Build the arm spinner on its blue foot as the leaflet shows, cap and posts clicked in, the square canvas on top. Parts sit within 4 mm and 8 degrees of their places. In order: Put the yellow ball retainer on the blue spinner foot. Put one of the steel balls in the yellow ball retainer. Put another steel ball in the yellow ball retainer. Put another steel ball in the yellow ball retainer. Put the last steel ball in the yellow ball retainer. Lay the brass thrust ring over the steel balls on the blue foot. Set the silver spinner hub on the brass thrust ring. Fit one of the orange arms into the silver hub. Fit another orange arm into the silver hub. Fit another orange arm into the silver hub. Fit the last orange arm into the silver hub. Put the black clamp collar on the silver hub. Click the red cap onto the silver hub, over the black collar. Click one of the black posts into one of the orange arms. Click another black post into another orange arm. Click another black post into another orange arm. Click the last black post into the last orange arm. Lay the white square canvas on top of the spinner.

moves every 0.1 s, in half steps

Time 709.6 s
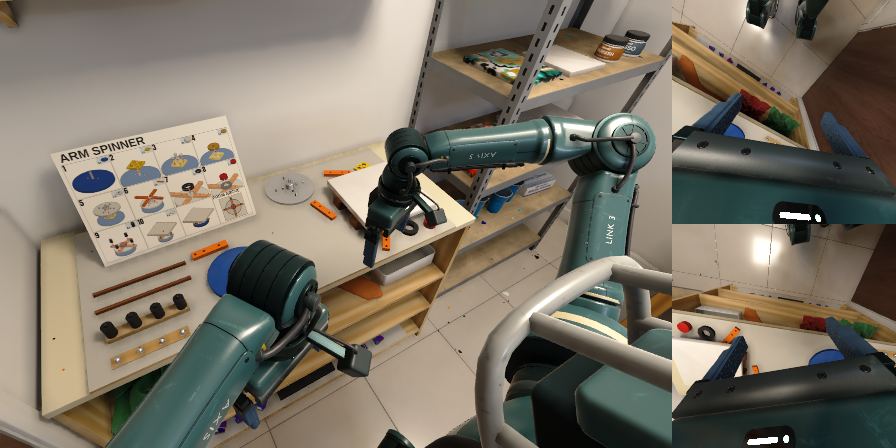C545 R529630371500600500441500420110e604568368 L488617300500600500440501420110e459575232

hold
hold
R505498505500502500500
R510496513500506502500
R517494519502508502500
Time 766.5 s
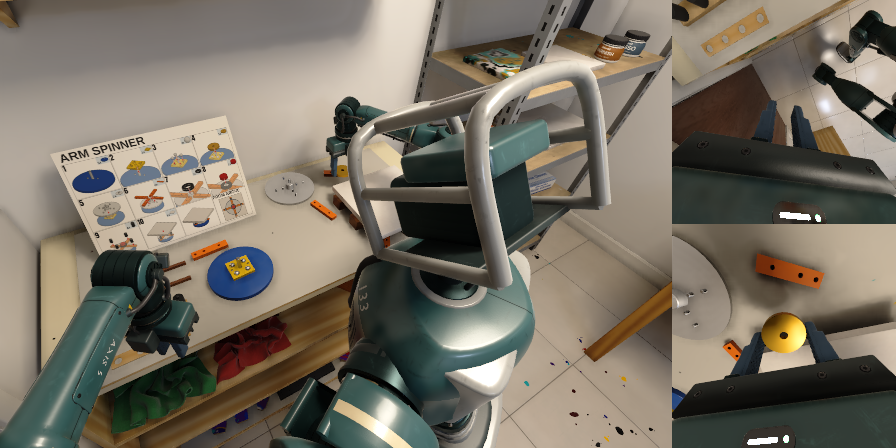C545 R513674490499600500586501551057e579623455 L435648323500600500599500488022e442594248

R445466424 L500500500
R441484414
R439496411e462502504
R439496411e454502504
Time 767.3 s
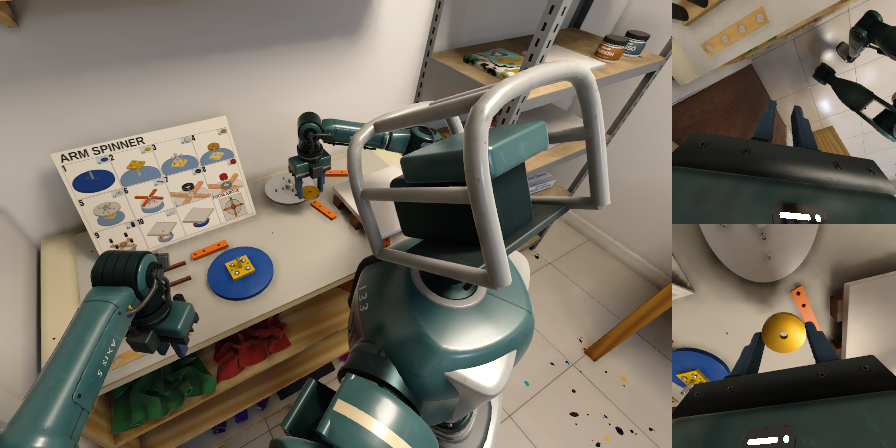C545 R486668452500600500586500551057e562625457 L435648323500600500599500488022e442594248

R439494411
R439496413
R439496413
R439494413
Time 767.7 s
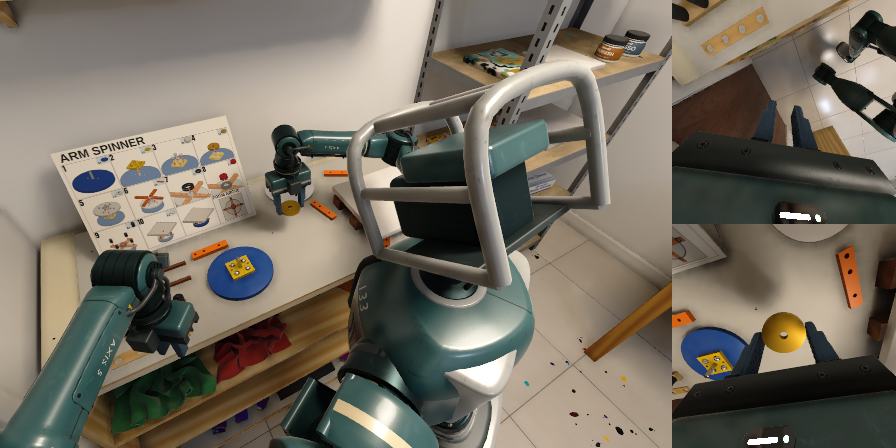C545 R473668434500600500586500551057e546626454 L435648323500600500599500488022e442594248

R437494413
R437496411
R439496411
R439494411
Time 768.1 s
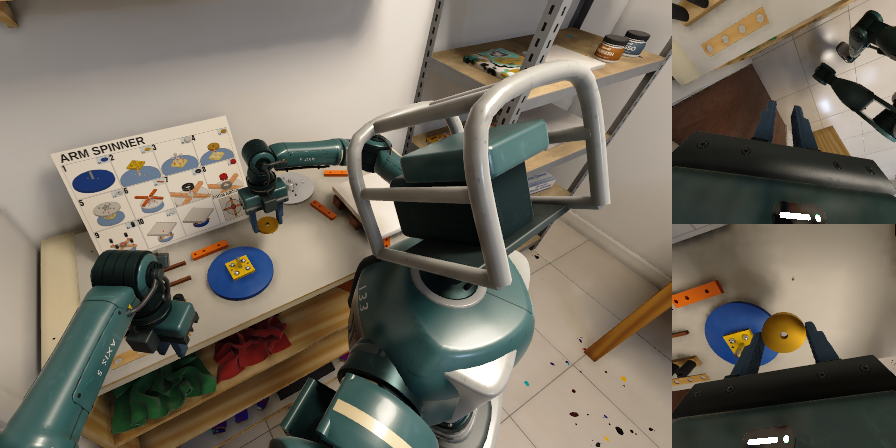C545 R460667416500600500586500551057e528627447 L435648323500600500599500488022e442594248

R439494413
R439496415
R447504424
R457512438
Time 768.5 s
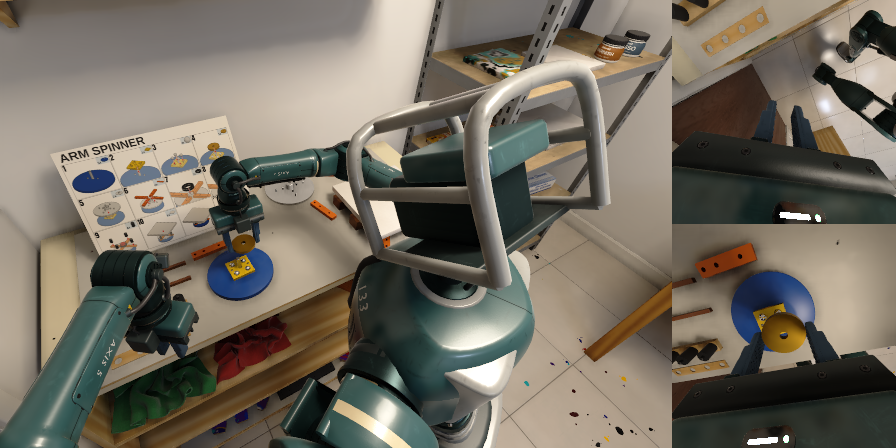C545 R448667399501600500586500551057e513626436 L435648323500600500599500488022e442594248

R474520464
R489524486
R500516498
hold
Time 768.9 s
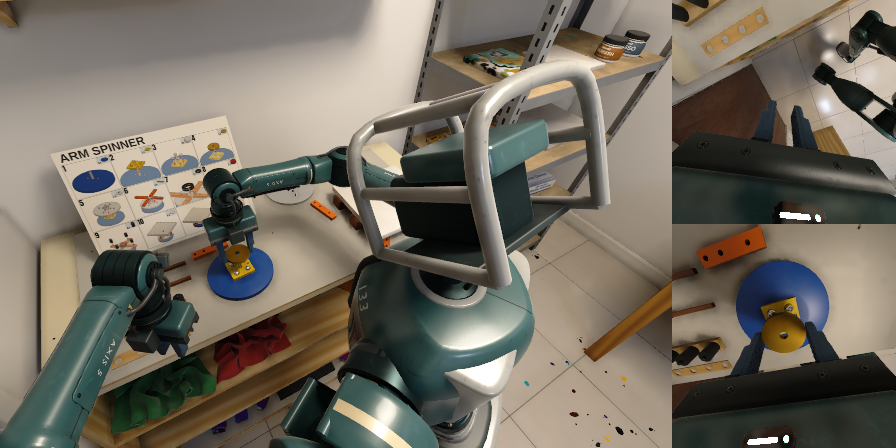C545 R445671396500600500586500551057e509628433 L435648323500600500599500488022e442594248

R500498500
hold
R500500500
R498508500
R496516501500500502500
